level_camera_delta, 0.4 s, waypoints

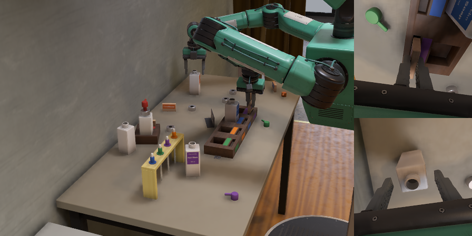R 66 752 2132, 0 100 0, 99 0 -16, 72. L 297 792 1810, 8 98 20, -93 0 37, 10. Base. Camera 867, -1 43 91, 100 3 0

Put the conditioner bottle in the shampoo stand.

R500525500500500500460 L500513499500500500490 B500500500
